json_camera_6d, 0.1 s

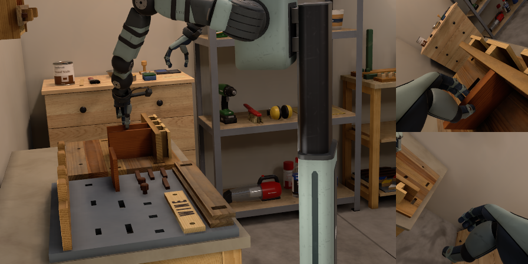R -79 -265 2297, 4 97 23, -99 1 12, 50, tips 13 8 105, 18 71 106, 3 71 105, -10 72 102. L -246 -25 2018, 5 97 24, 23 23 -95, 14, tips 12 -26 105, 20 -53 105, 5 -53 105, -8 -36 47. Base. Camera 540, -5 -97 -23
{"right": {"position": [-0.079, -0.265, 2.297], "rotation": [-0.117, 0.232, -0.966, -0.992, 0.015, 0.124], "gripper": 0.050, "thumb": [0.013, 0.008, 0.105], "index": [0.018, 0.071, 0.106], "middle": [0.003, 0.071, 0.105], "ring": [-0.010, 0.072, 0.102]}, "left": {"position": [-0.246, -0.025, 2.018], "rotation": [0.972, -0.100, 0.212, 0.230, 0.227, -0.946], "gripper": 0.014, "thumb": [0.012, -0.026, 0.105], "index": [0.020, -0.053, 0.105], "middle": [0.005, -0.053, 0.105], "ring": [-0.008, -0.036, 0.047]}, "base": [0.000, 0.000, 0.000]}

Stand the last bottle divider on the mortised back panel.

{"right": {"position": [-0.079, -0.265, 2.297], "rotation": [-0.117, 0.232, -0.966, -0.992, 0.015, 0.124], "gripper": 0.050, "thumb": [0.013, 0.008, 0.105], "index": [0.018, 0.071, 0.106], "middle": [0.003, 0.070, 0.105], "ring": [-0.010, 0.072, 0.102]}, "left": {"position": [-0.247, -0.043, 1.992], "rotation": [0.989, -0.081, 0.124, 0.139, 0.233, -0.963], "gripper": 0.027, "thumb": [0.012, -0.020, 0.105], "index": [0.020, -0.058, 0.105], "middle": [0.005, -0.058, 0.105], "ring": [-0.008, -0.034, 0.052]}, "base": [0.000, 0.000, 0.000]}
